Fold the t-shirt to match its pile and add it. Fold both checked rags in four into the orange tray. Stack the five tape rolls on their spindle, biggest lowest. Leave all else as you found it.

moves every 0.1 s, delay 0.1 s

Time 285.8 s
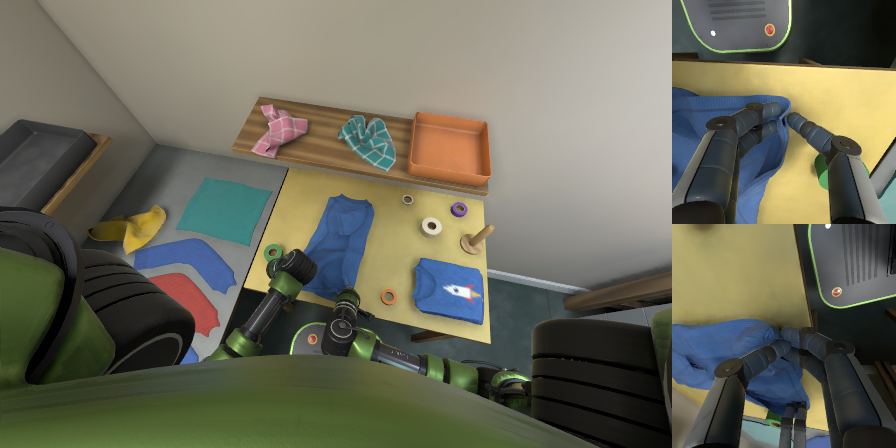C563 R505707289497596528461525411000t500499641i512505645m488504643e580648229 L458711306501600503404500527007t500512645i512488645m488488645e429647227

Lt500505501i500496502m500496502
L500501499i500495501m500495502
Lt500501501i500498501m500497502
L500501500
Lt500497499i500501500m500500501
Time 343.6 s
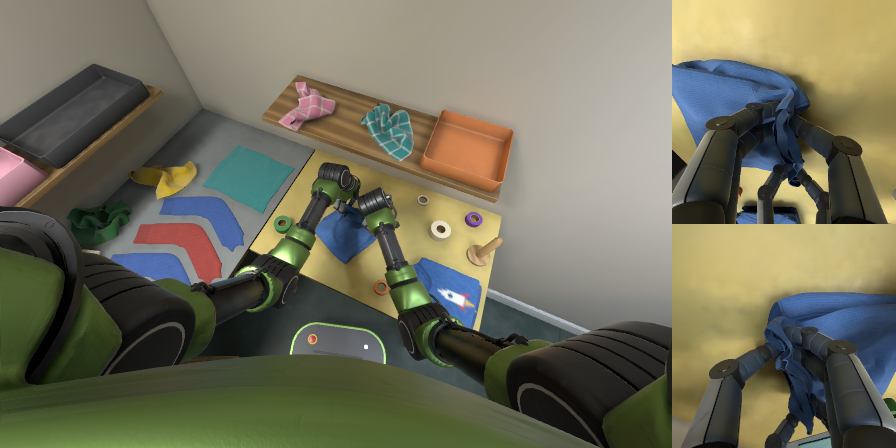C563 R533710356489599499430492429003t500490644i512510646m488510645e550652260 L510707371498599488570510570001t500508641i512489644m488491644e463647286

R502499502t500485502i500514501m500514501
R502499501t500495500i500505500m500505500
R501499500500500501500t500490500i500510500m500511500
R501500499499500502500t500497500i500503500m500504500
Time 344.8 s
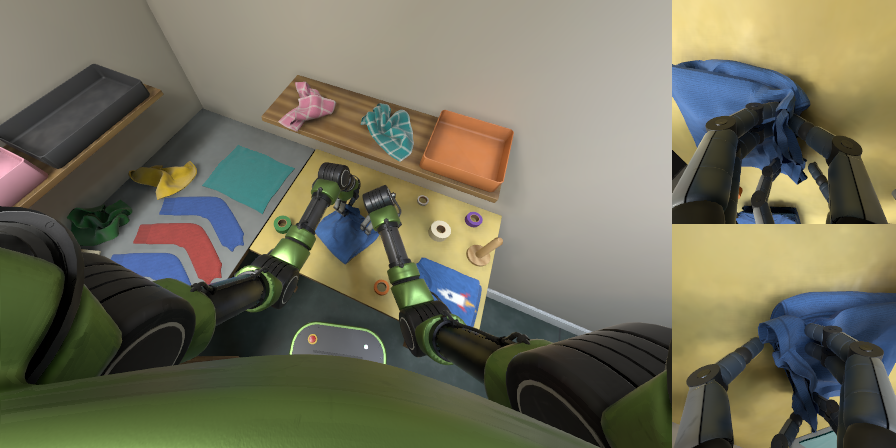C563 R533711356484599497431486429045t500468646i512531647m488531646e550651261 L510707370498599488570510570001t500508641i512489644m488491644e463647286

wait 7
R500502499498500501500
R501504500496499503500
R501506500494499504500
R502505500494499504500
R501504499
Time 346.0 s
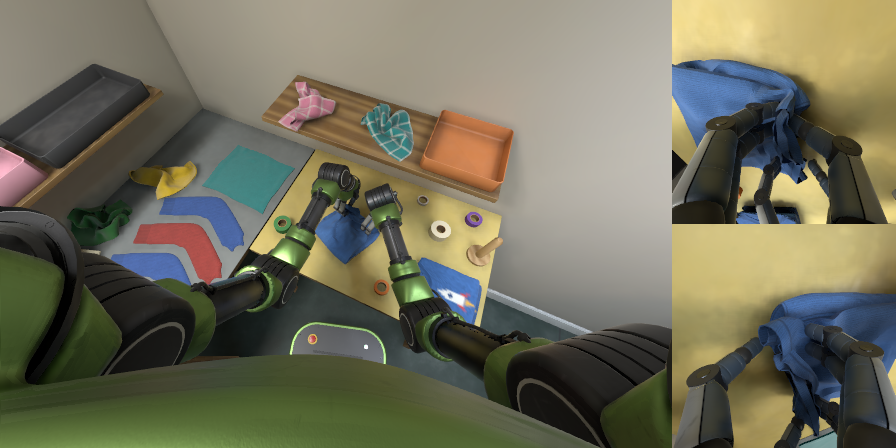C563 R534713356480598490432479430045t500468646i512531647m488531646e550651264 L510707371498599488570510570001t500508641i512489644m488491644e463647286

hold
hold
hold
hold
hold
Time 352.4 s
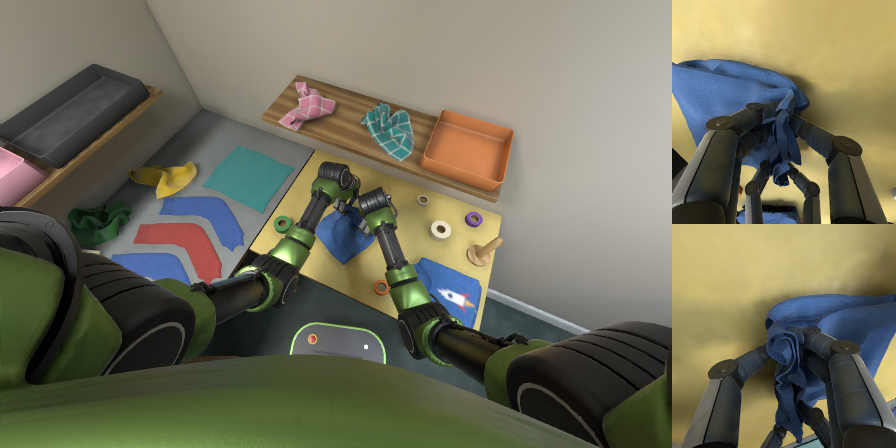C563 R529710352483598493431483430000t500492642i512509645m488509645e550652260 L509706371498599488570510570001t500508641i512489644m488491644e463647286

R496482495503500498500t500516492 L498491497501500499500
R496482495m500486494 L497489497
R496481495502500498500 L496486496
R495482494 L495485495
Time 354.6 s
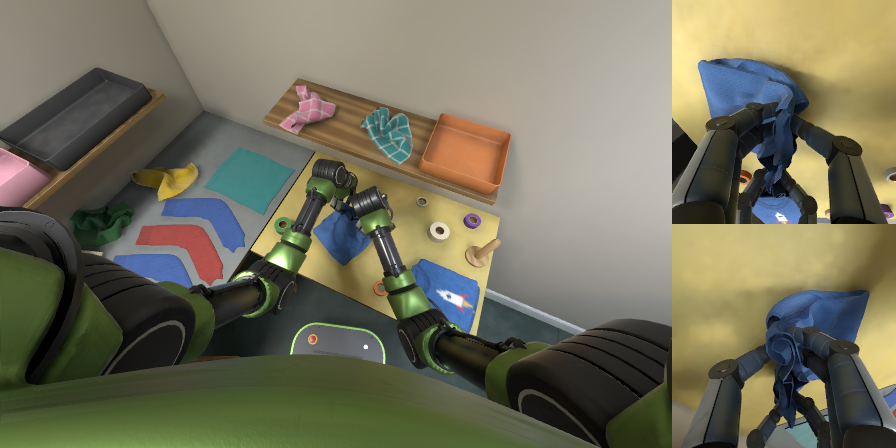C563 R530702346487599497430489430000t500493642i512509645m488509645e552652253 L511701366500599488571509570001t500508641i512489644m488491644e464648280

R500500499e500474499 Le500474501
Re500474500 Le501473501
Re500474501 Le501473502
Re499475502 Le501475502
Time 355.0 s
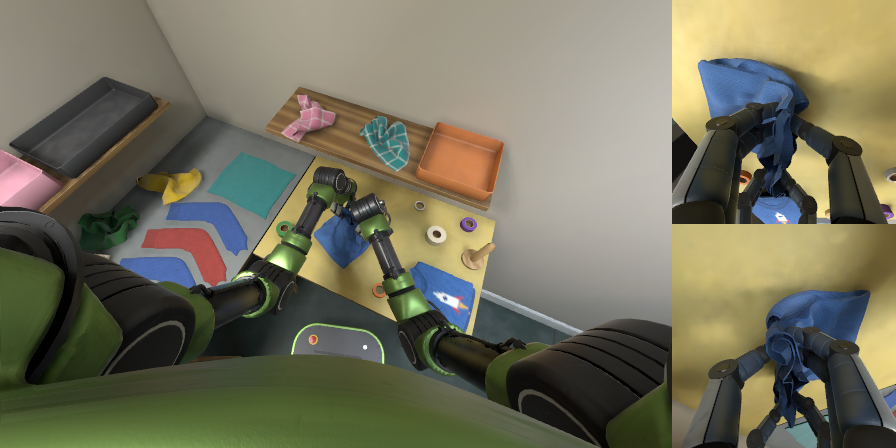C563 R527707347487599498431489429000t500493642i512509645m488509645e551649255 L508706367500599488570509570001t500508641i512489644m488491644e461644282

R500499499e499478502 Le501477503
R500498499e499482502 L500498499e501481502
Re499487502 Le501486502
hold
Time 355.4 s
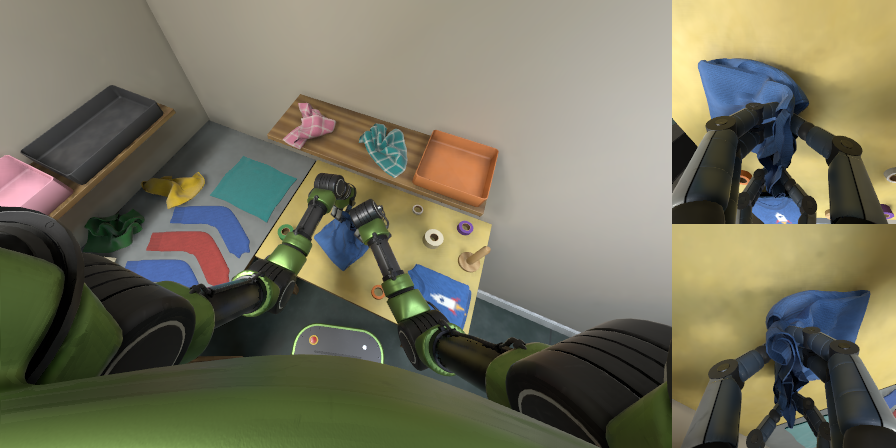C563 R527713352487599498431489428000t500493642i512509645m488509645e551649259 L508712371500599488570509571001t500508641i512489644m488491644e462644286

hold
L500499499
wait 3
R498497498 L499497498
R497494497 L497495497500501500500
R495490495 L495491495
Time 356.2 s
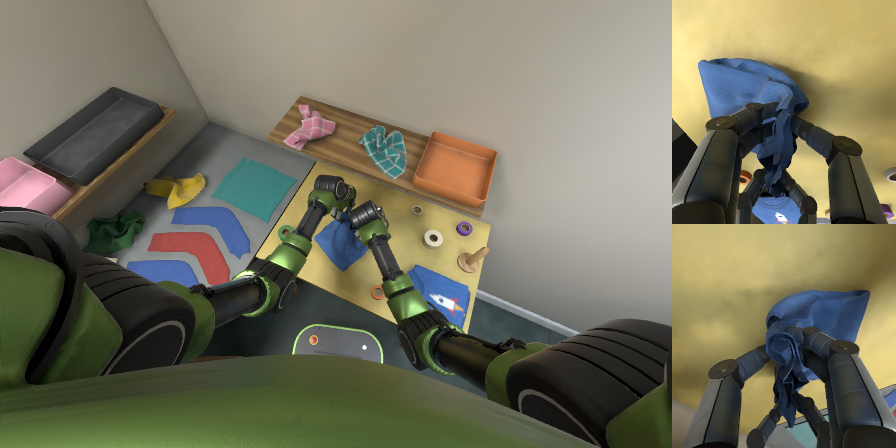C564 R528719347487599498430489429000t500493642i512509645m488509645e551654254 L509718366500599488571508570001t500508641i512489644m488491644e462649281

R493487494500500499500 L493488493500502500500
R491483492 L491484491
R489480490501501499500 L489482490501502500500
R489479488 L488480488501502500500
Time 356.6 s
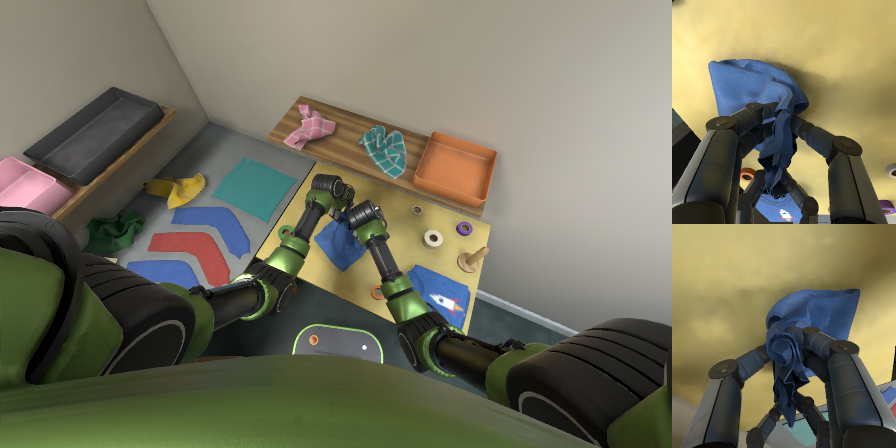C564 R526715345488599498430490429000t500493642i512509645m488509645e551654252 L507714364499599489572508569001t500508641i512489644m488491644e461651278

R488479487 L489480488501503499500
R489478487 L490479487
R489478487500501499500 L490479487500503499500
R489478487501501499500 L491479487500503500500
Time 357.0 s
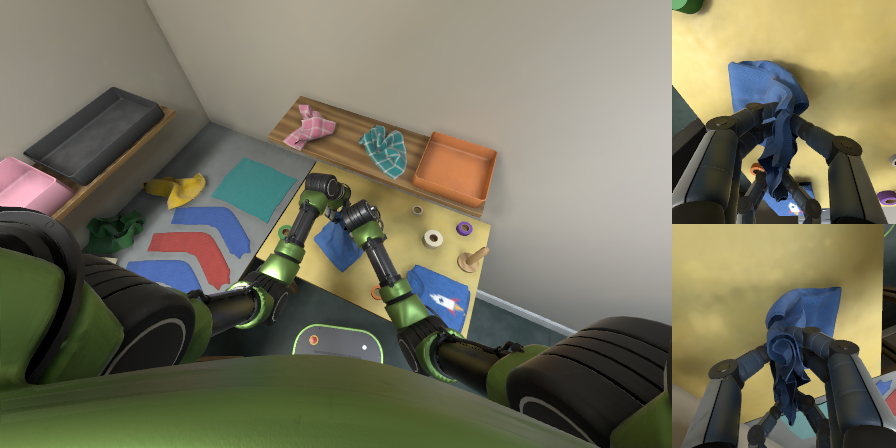C564 R522708341488599499430491430000t500493642i512509645m488509645e551655250 L503708361500599490574507567001t500508641i512489644m488491644e458652274

R490479486501501498500 L492479487500504499500
R490479485502501498500 L493479487501504499500
R491479484502501498500 L493479486501504499500
R491479483502502498500 L493479486501504499500
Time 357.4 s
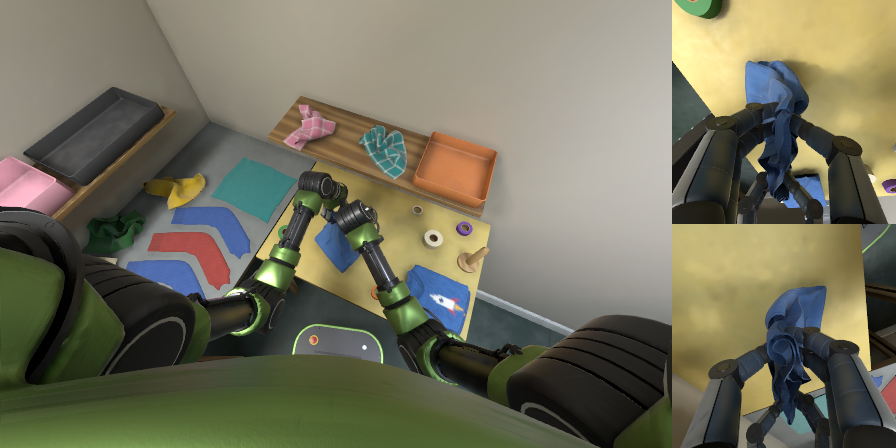C564 R519701337490599501429493430000t500493642i512509645m488509645e551655248 L501701357501600490577506564001t500508641i512489644m488491644e456654270

R491479483502502498500 L494479486500505499500
R490479483502502498500 L494480486500505499500
R490480483502502498500 L493480486501505499500
R489481483502502498500 L493481486501506499500
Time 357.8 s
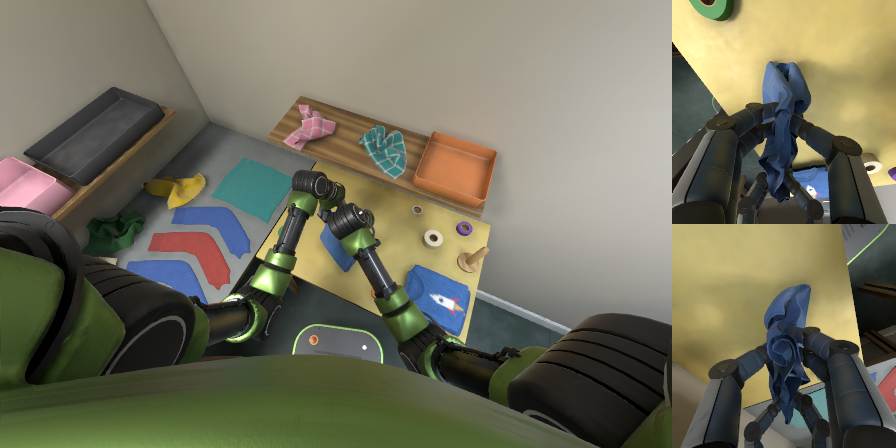C564 R515694332492600504427497432000t500493642i512509645m488508645e552655246 L498694353501600491580504559001t500508641i512489644m488491644e455654267

R489482482502503497500 L492481485501506499500
R488483481502503497500 L492482485500507499500
R487483481502504497500 L492483485500508499500
R486484481501504498500 L492484485500508498500
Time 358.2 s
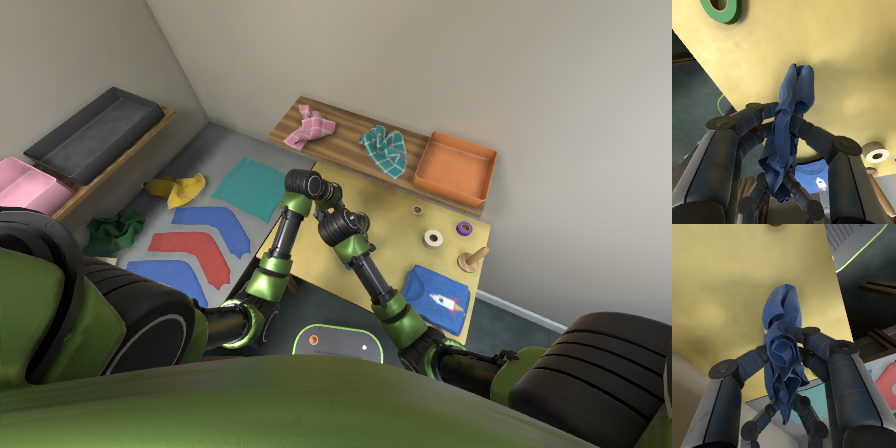C564 R512689327495600506425501434000t500493642i512509645m488508645e551655244 L496689349502600492584503554001t500508641i512489644m488491644e453655264

R486484482501504498500 L492484485501508499500
R487486483501504498500 L492486486501507499500
R489488485501503498500 L493488488501507499500
R491491488501502498500 L495491490500505499500
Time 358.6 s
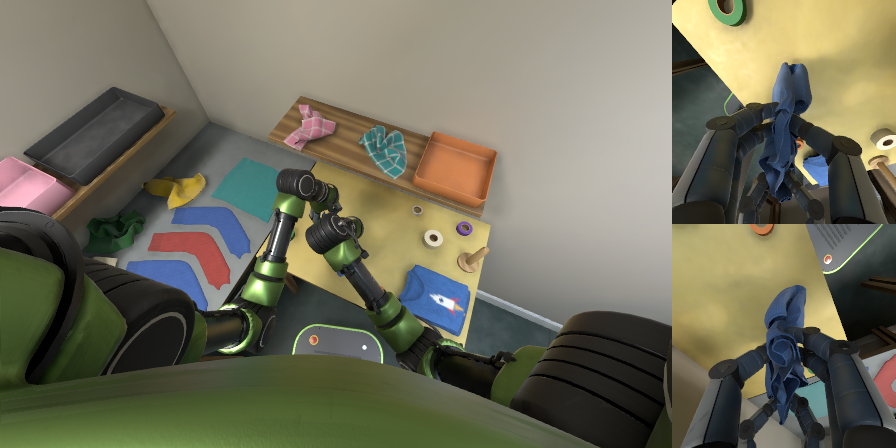C564 R508684321498600508422504437000t500493642i512509645m488508645e550655244 L493684344503600493588501547001t500508641i512489644m488491644e452655261

R494494491501502499500 L496493492500504499500
R496496494
hold
hold
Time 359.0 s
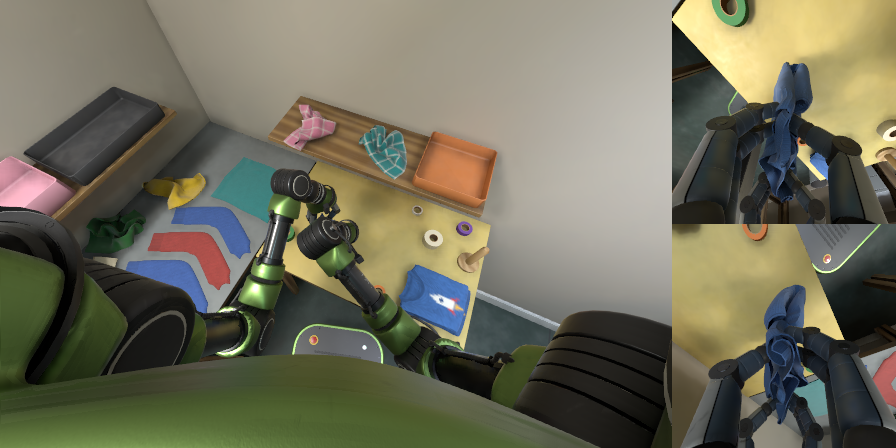C564 R506682319500600509421505439000t500493642i512509645m488508645e549655244 L492682342504600493590500543001t500508641i512489644m488491644e452656260

hold
hold
hold
hold
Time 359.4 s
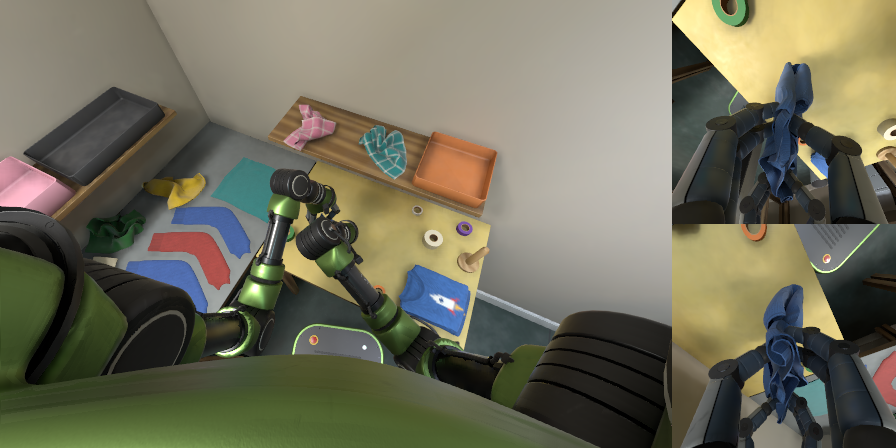C564 R506682319499600509421505439000t500493642i512509645m488508645e549655244 L492682342504600493590500543001t500508641i512489644m488491644e452656260

R501499499
hold
hold
hold
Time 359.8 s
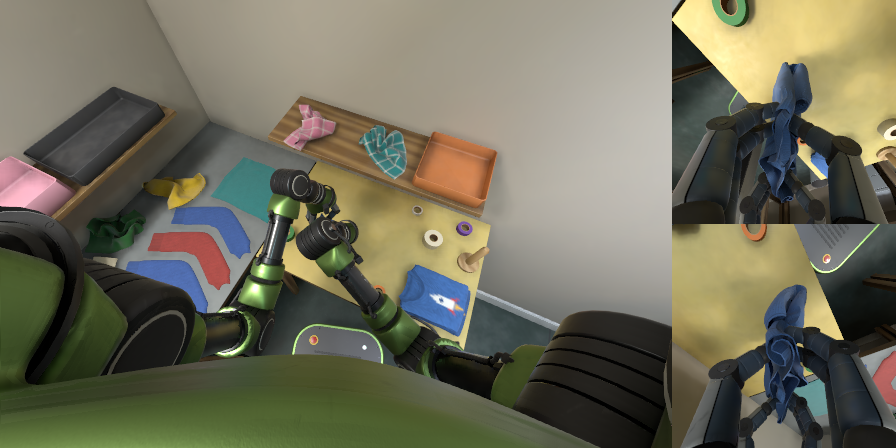C564 R506682319499600509421505439000t500493642i512509645m488508645e549655244 L492682342504600493590500543001t500508641i512489644m488491644e452655260

hold
hold
hold
B500500498
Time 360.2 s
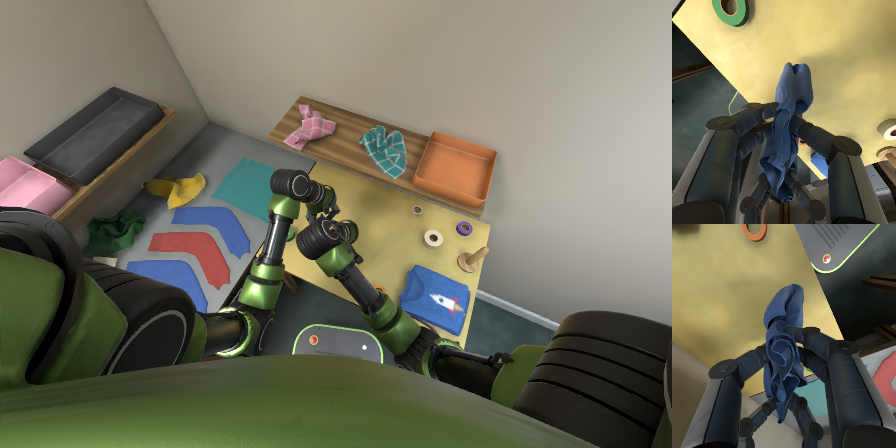C564 R506682319499600509421505439000t500493642i512509645m488508645e549655244 L492682342504600493590500543001t500508641i512489644m488491644e452655260

B499502490
B499506478
B498509465
B498511454
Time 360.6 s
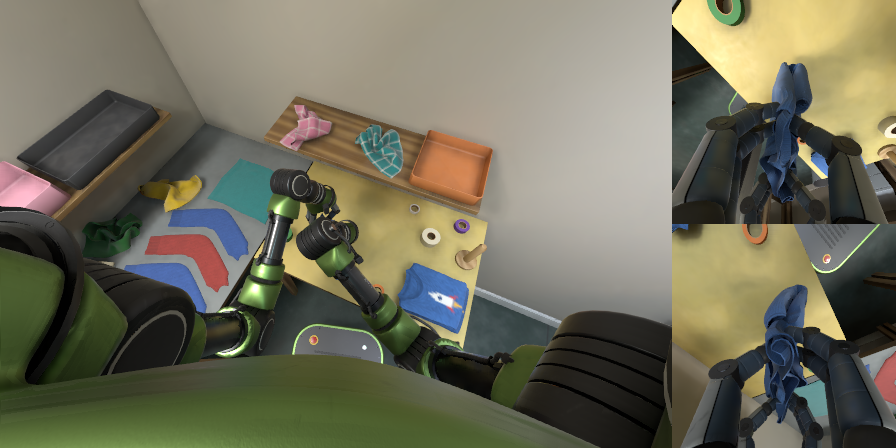C564 R507682319500600509419505441000t500493642i512509645m488508645e548655242 L494682342503600493591500541001t500508641i512489644m488491644e451655262

B497514445
B497516436
B497517429
B497518424
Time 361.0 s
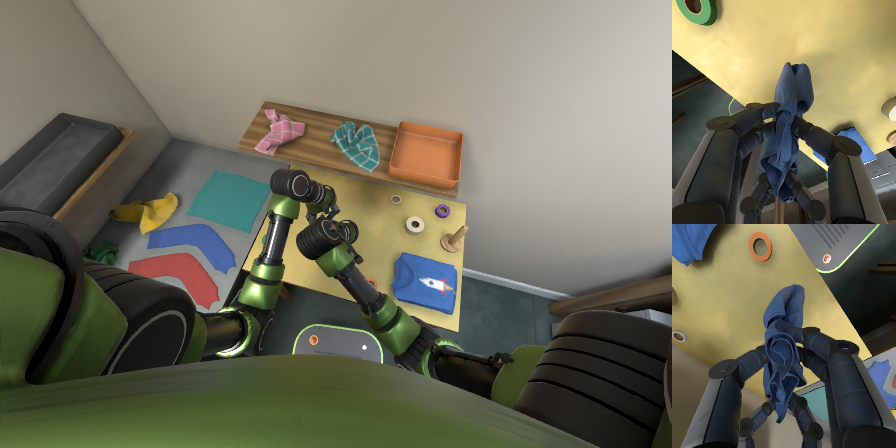C563 R508680323500600509418505443000t500493642i512509645m488508645e547653245 L495680347503600493592500538001t500508641i512489644m488491644e451653268

Lt500486494 B497520421
B497520421
B497519422
Lt500486493i500513494m500513494 B497518426
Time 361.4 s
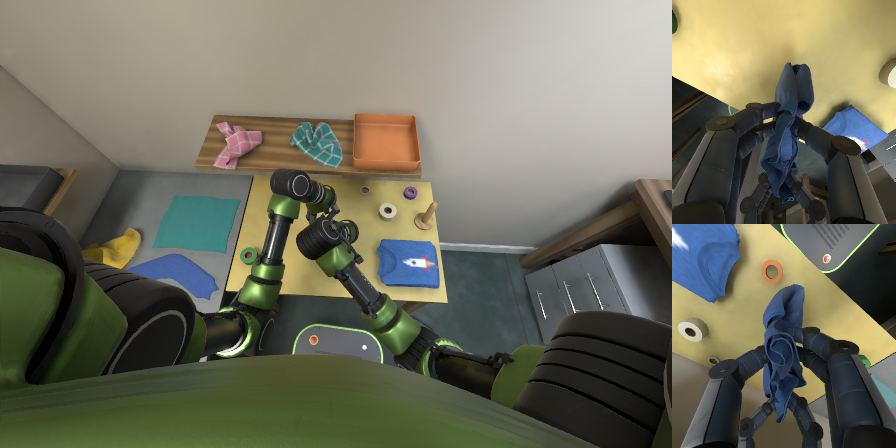C563 R507681322500600509417505444000t500493642i512509645m488508645e545654243 L495681346503600493593500537000t500507642i512489645m488490645e450654268

Li500514494 B497517431
B498515439
B498513448
B498510459
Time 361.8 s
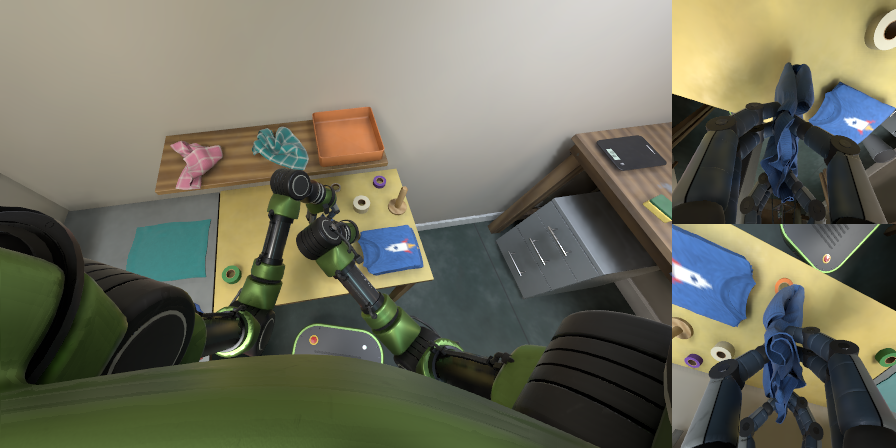C563 R508680322500600509418505443000t500493642i512509644m488508645e548653245 L496680346503600493592500538000t500507641i512489645m488490645e451653266

B498507470
B499504482
hold
hold
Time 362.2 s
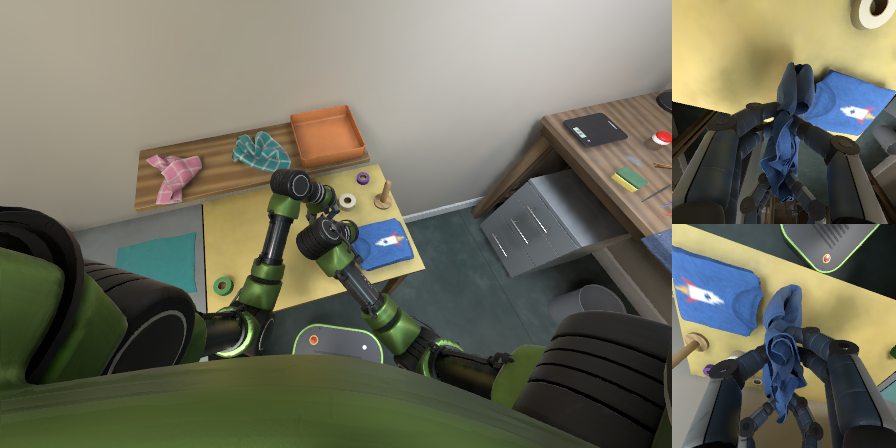C563 R506680322499600509421505439000t500493642i512508644m488508645e549653247 L492680345504600493590500543000t500507641i512489645m488490645e451653263

hold
hold
hold
hold
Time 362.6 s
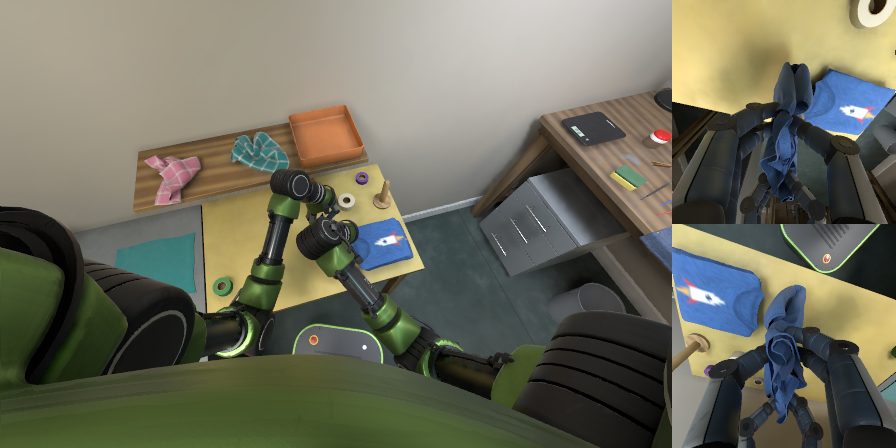C563 R505680322499600509421505439000t500493642i512508644m488508645e549653248 L491680345504600493590500544000t500507641i512489645m488490645e451653263

hold
hold
R502498500500501500500 L503498500500501500500
R505496500500502500500 L506496501500502500500
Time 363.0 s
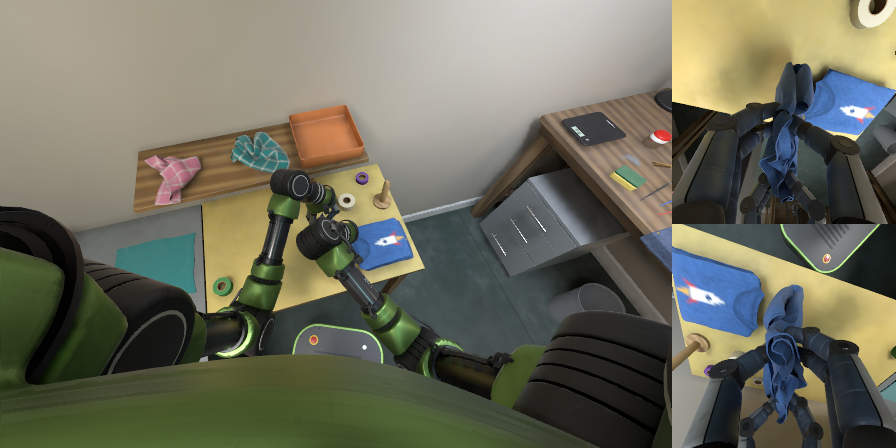C563 R505680322499600509421505439000t500493642i512508644m488508645e549653248 L491680345504600493590500544000t500507641i512489645m488490645e451653263

R509493501500503500500 L511493503500503500500
R513492503500504501500 L516491505500504500500
R517491504500504501500 L521490507500505500500
R521491506500505501500 L526489508500506500500
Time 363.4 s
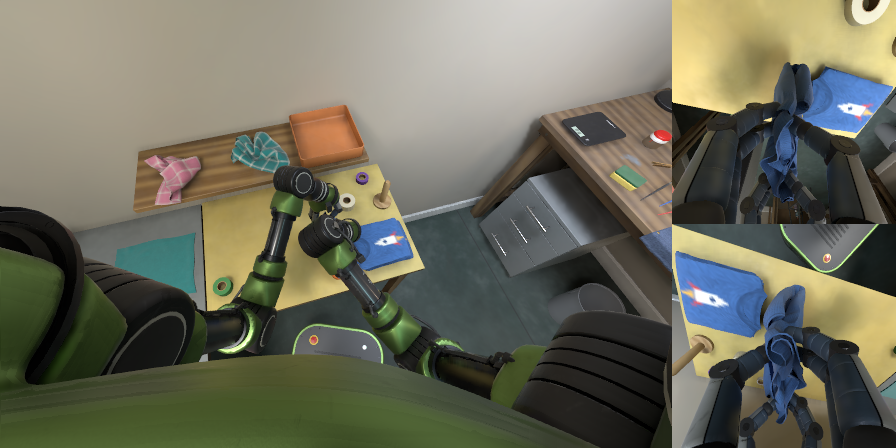C563 R508678323499600509419505441000t500493642i512508644m488508645e549653248 L494678346503600493591500541000t500507641i512489645m488490645e453653267

R524491506500505500500 L529490509500506500500
R526492507500506500500 L530492509500506500500
R527494507499505500500 L531493509500506500500
R527495507500505501500 L531495509500506500500
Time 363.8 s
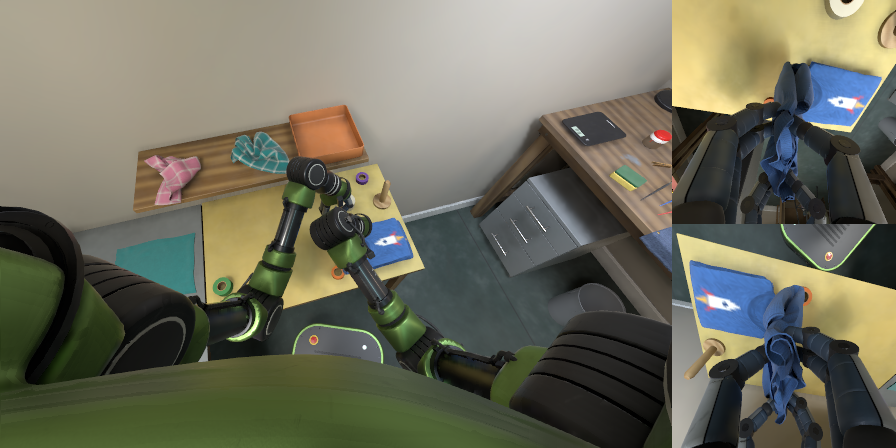C563 R515676325499600509416504446000t500493642i512508644m488508645e551653248 L503676350503600492594500534000t500507641i512489645m488490645e457651274

R527496507500504501500 L532496509501505500500
R527497507500504501500 L532497509501505499500
R528497507 L532497509500504499500
R528498508500503500500 L531497509500504499500
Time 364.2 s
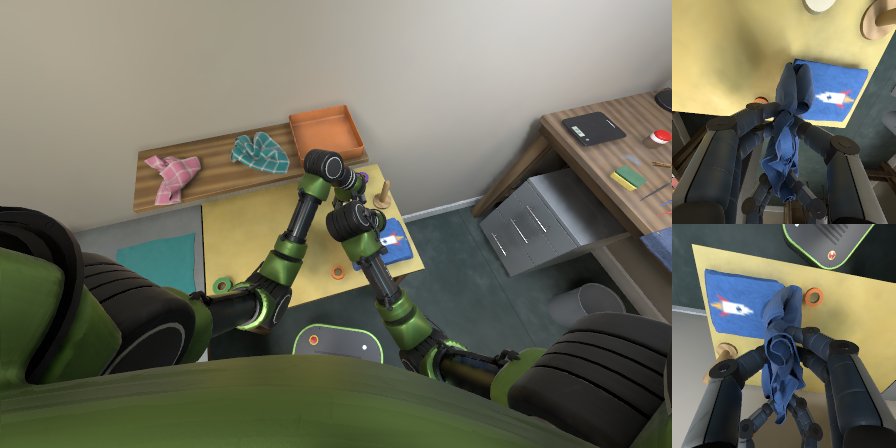C563 R525674328498600508413502450000t500493642i512508644m488508645e552653247 L515674353502600492596500528000t500507641i512490645m488490645e461649280

R528498508500503500500 L531498509500503500500
R528499508500503500500 L531498508501503500500
R528498507500503500500 L531498508500503500500
R529498507500502501500 L531498508500504499500
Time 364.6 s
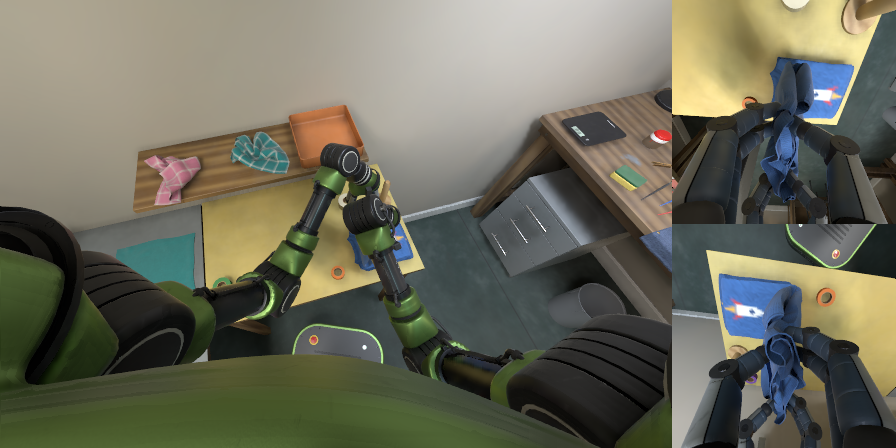C563 R534674331498600508412502453000t500493642i512508644m488508645e554653247 L525674357502600492597500525000t500507641i512490645m488490645e466646285

R529498507500502501500 L531498509
R529499508500503501500 L531498509501504500500
R529499508500503500500 L531498509501504500500
R529499508500503500500 L532498509501504500500
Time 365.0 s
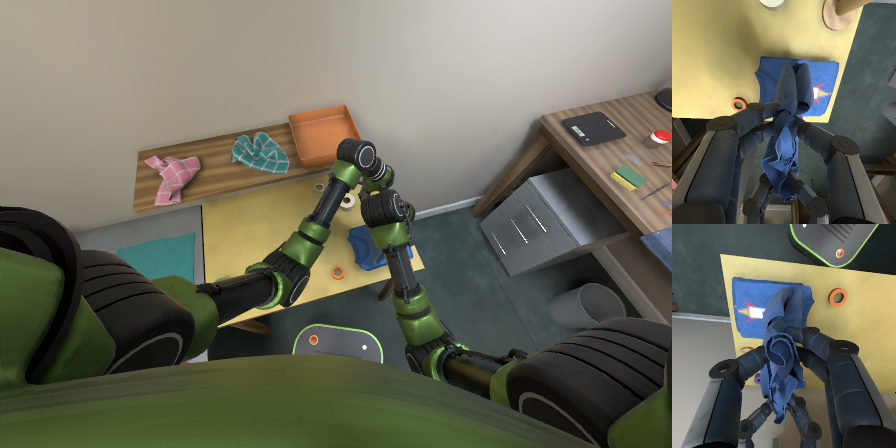C563 R542674334497600508411500455000t500493642i512508644m488508645e555654247 L533674359502600492598500521000t500507641i512490645m488490645e472642290

R529499508500502500500 L531499508
R530499508 L531499508
R530499508 L531499508
R530500508 L531499509
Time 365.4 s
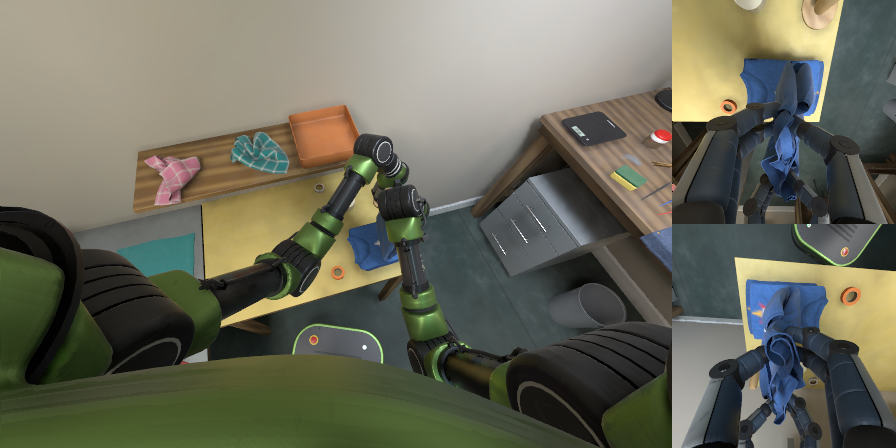C563 R553674337496600507410500457000t500493642i512508644m488508645e555653248 L545674363501600492598500519000t500507641i512490645m488490645e478638295

R530500509 L531500508
R530500509 L530500508
R530500509 L530500508
R530501508 L530500508
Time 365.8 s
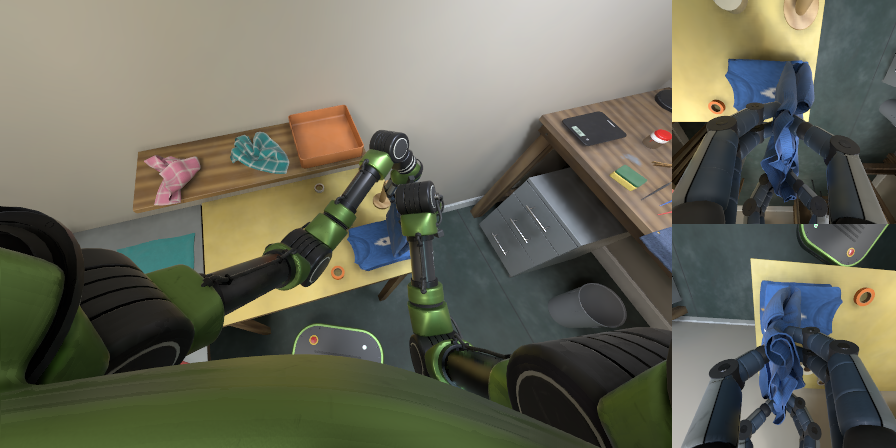C563 R563674340496600507410500457000t500493642i512508644m488508645e556653250 L555674366501600492598501518000t500507641i512490645m488490645e485632299

R528501507 L527500508
R525501506 L523500506
R519500505 L518500505
R513500503 L512500503
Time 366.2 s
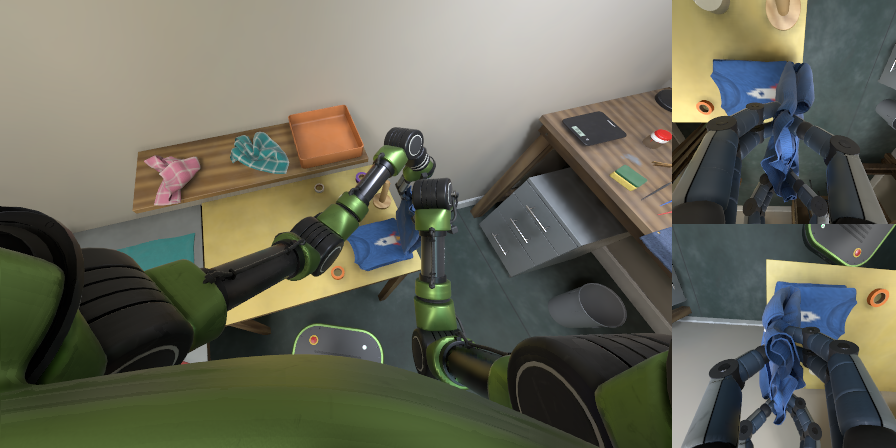C563 R570675342496600507410500457000t500493642i512508644m488508645e557653251 L562674368501600492598500518000t500507641i512490645m488490645e490627303

hold
L502499500
R500499500
hold
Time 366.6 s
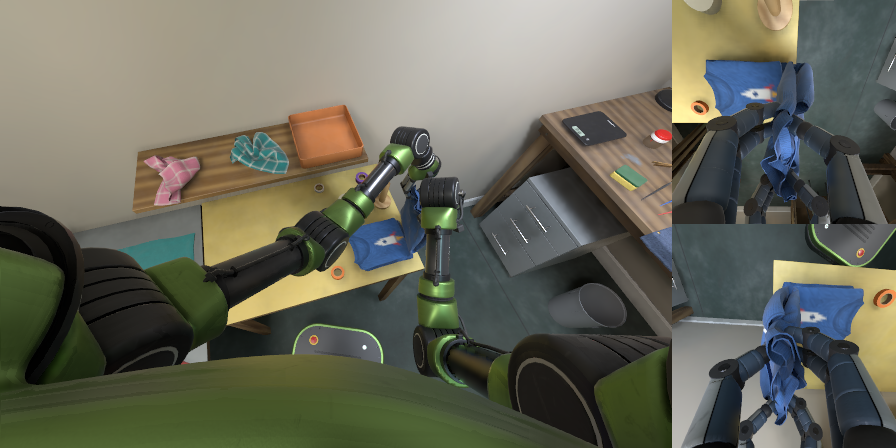C563 R573675343496600507410500457000t500493642i512508644m488508645e557653252 L565675369501600492598500518000t500507641i512490645m488490645e491625304

hold
R499499499
hold
hold
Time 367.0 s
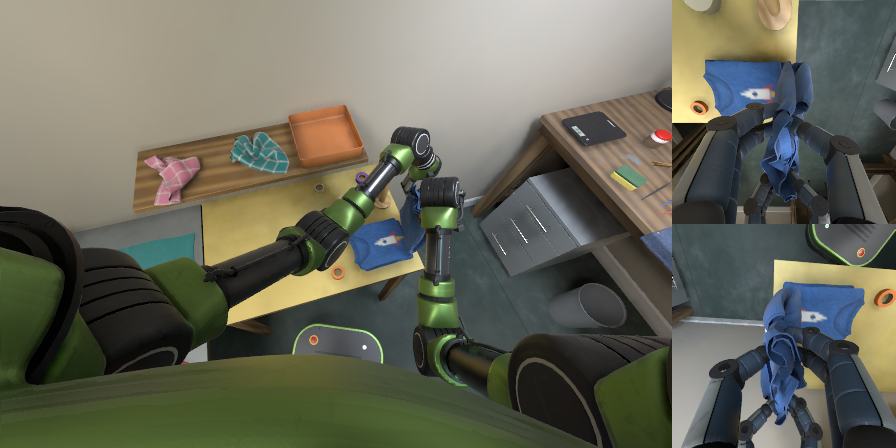C563 R573675343497600507410500457000t500493642i512508644m488508645e557653252 L565675369501600493598500518000t500507641i512490645m488490645e491625304

R498499499 L498499499
hold
R498499499
L498499499
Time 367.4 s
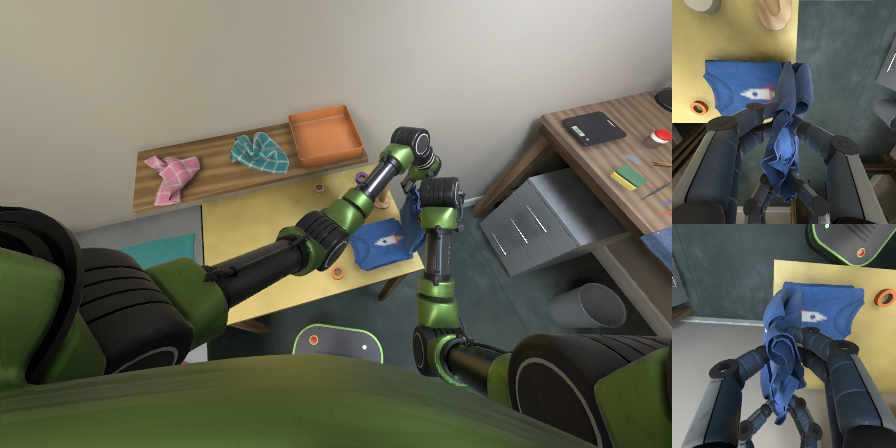C563 R573675343497600507410500457000t500493642i512508644m488508645e557653252 L565675369501600493598500518000t500507641i512490645m488490645e491625304

hold
hold
hold
R500499499 L499500499
R502501500500499500500 L500501499500499500500
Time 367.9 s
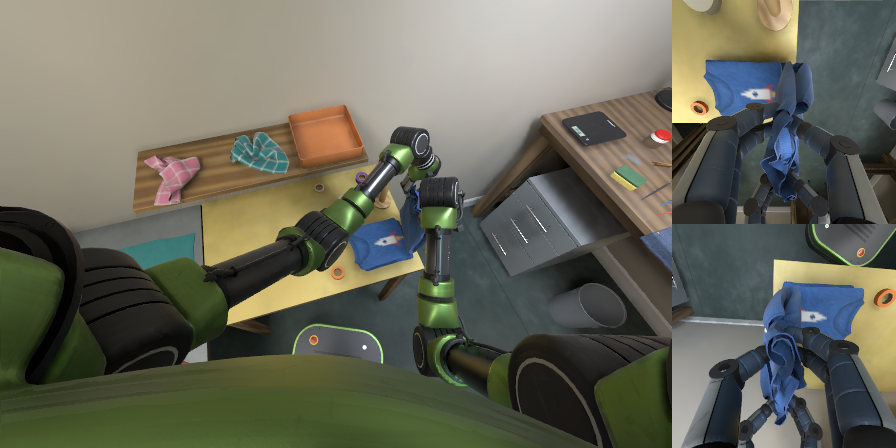C563 R573675343497600507410500457000t500493642i512508644m488508645e557653252 L565675369501600493598500519000t500507641i512490645m488490645e491625304

R506503501500497500500 L502503499500497500500
R508505502500495500500 L503505500500496500500
R510508502500493500500 L503508500500494500500
R509511502500492500500 L502511500500492499500
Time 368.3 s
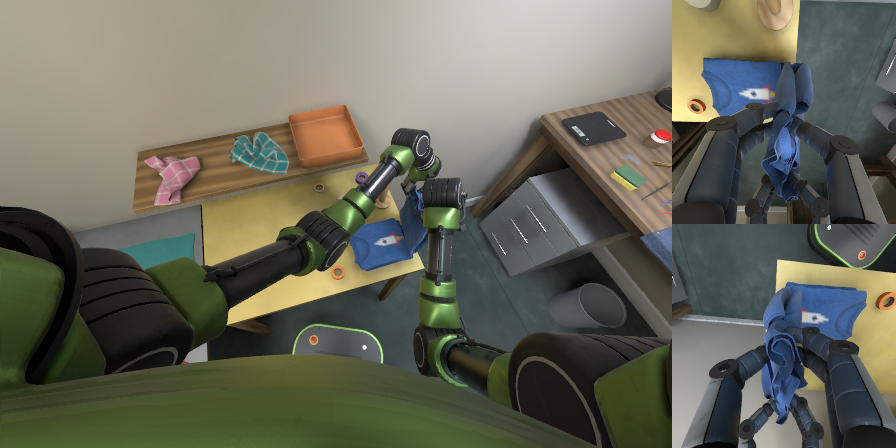C563 R576677344496600507412500452000t500493642i512508644m488508645e558653252 L566677370502600492597500523000t500507641i512490645m488490645e492625304

R505513500500493499500 L499514498500492498500
R499515499501494498500 L495515497501494497500
R493514497502496497500 L490514495501496496500
R489512496503497496500 L486512495501498495500
